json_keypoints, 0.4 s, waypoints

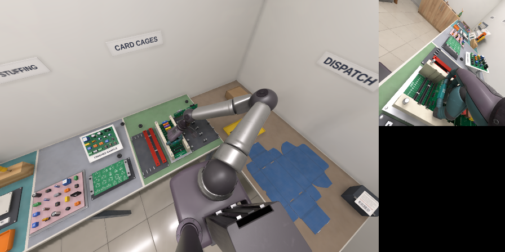R 384 88 69, 4 1 -100, -15 99 0, 22, tips 17 21 106, 17 72 106, 6 45 63, -10 42 56, -22 42 51. Base. Camera 7 127 824, 52 -19 -84, -34 -94 0
{"arm": {"points": [379.3, 87.3, 189.3, 386.9, 67.1, 69.4, 380.3, 109.0, 69.4], "thumb": [16.8, 20.9, 105.7], "index": [16.8, 71.7, 106.4], "middle": [6.5, 45.1, 63.1], "ring": [-10.0, 42.1, 56.0], "little": [-21.8, 41.6, 50.8]}, "base": [0.0, 0.0, 0.000]}

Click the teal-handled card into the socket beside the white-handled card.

{"arm": {"points": [379.3, 87.7, 192.2, 385.5, 74.6, 72.3, 381.2, 101.7, 72.2], "thumb": [17.3, 27.0, 104.8], "index": [17.9, 63.6, 105.2], "middle": [6.5, 44.4, 63.0], "ring": [-10.5, 41.6, 56.7], "little": [-21.2, 41.2, 51.1]}}
